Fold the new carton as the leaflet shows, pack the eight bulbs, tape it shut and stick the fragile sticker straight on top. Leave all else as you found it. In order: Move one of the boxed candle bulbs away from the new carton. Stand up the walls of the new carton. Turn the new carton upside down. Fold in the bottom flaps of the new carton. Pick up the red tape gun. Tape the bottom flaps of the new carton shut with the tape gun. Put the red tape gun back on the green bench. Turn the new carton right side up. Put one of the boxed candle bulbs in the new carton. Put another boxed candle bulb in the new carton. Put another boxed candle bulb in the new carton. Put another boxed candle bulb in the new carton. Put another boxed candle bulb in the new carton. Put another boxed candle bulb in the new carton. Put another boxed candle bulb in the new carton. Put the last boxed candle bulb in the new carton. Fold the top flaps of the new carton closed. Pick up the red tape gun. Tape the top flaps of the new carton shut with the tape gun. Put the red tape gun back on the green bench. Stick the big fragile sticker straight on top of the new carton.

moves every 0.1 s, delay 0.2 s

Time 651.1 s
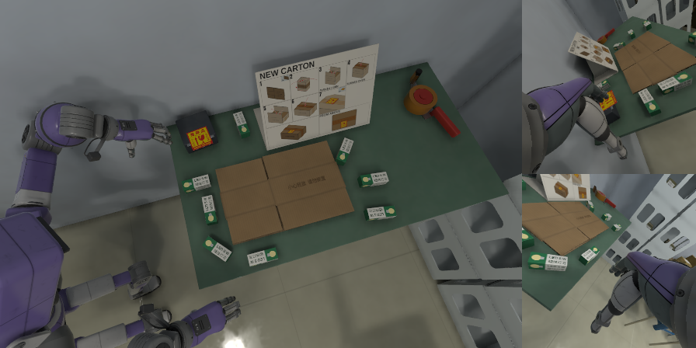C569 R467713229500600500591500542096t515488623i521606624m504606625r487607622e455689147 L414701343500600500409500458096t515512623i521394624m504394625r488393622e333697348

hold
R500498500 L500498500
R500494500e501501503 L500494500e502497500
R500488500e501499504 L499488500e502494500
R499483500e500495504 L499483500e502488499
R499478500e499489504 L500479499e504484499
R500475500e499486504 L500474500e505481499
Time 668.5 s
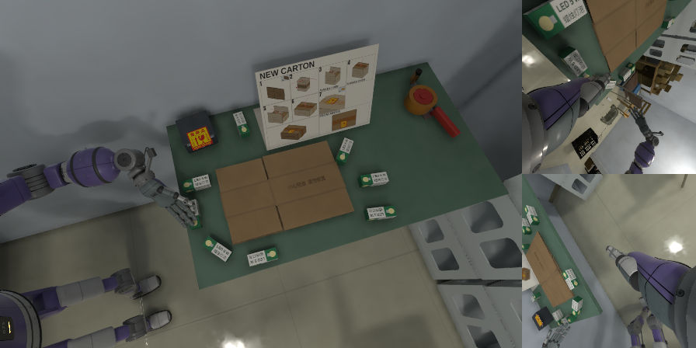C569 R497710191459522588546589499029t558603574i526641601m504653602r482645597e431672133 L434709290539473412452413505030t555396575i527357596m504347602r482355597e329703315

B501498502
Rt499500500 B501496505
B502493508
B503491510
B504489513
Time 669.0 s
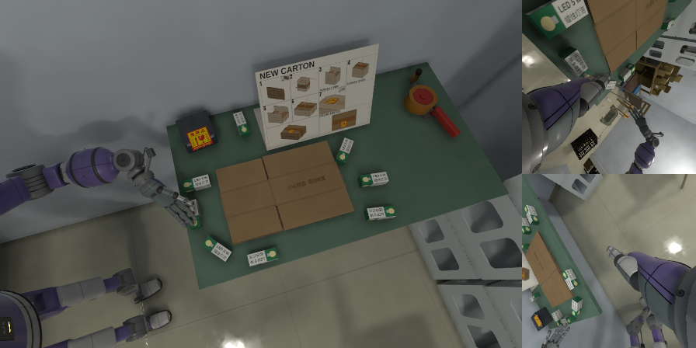C569 R498711191458523588546589499028t555604574i526641601m504653602r482645597e433672133 L434709290540473412452413505030t555396575i527357596m504347602r482355597e329703314

B505487515
B506485518
B506482520
B507480523
B508479524
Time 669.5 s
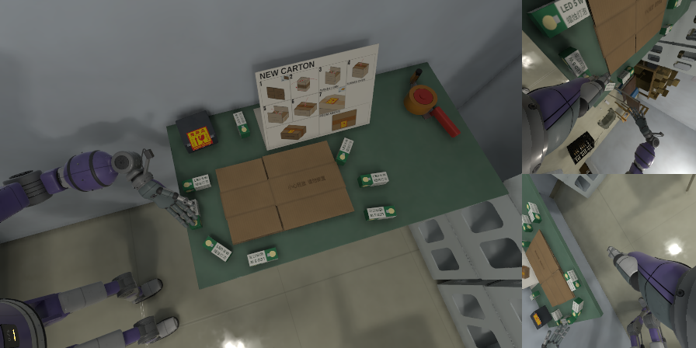C569 R504710195453523586547588502028t555604574i526641601m504653602r482645597e443672133 L435709290544473414451413502030t555396575i527357596m504347602r482355597e329703307

B509477527
B509475529
B510472532
B511471534
B511470535
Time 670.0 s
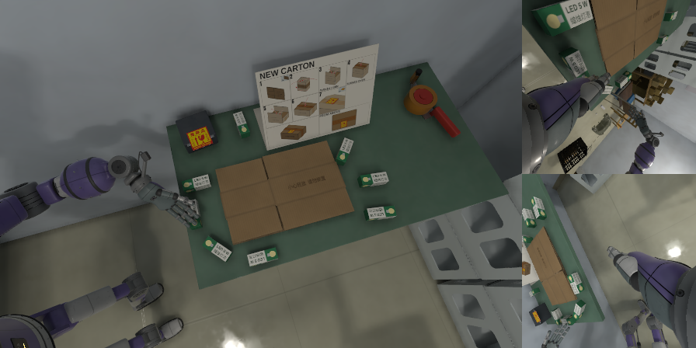C569 R515710201445523581546589506028t555604574i526641601m504653602r482645597e461672134 L437709289552473419451413497030t555396575i527357596m504347602r482355597e330703296

B512469537
B512467539
B513465540
B514464541
B514463543
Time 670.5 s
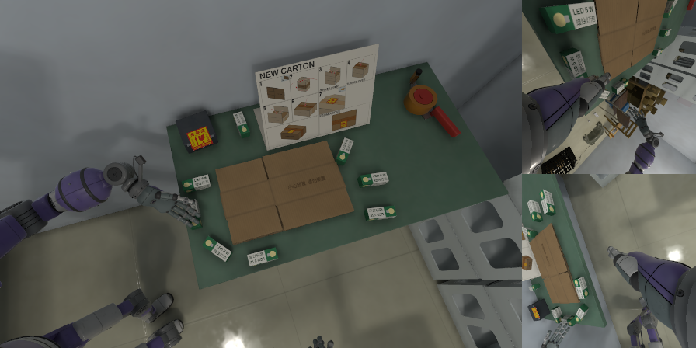C569 R528710212435523573545589512028t555604574i526641601m504653602r482645597e484672139 L439709289563473427452413491030t555396575i527357596m504347602r482355597e332703282

B514462544
B515462545
L500500500 B516461546
B516460547
B516458548
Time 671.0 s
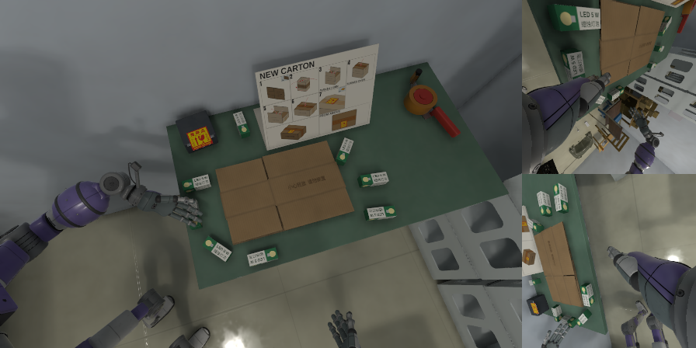C569 R542710227425523562542588519028t555604574i526641600m504653602r482645597e510672148 L442709289573473437454413483030t555396575i527357596m504347602r482355597e337703265

B515459548
B516458549
B516459549
B517458549
B516458549
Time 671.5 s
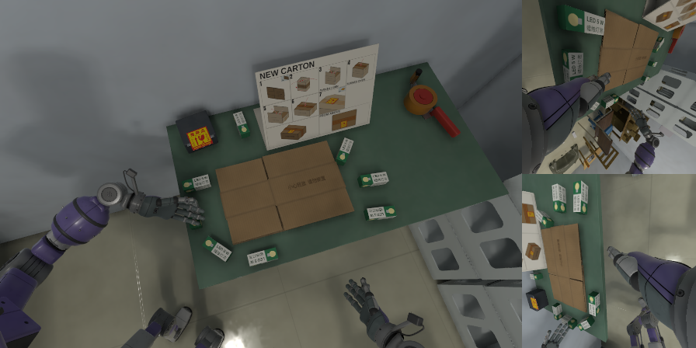C569 R554710246415523548538589526028t555604574i526641600m504653602r482645597e537672163 L445709290583473451458413476030t555396575i527357596m504347602r482355597e346703248

B516458549
B516459548
B516459548
B515460546
B515460546
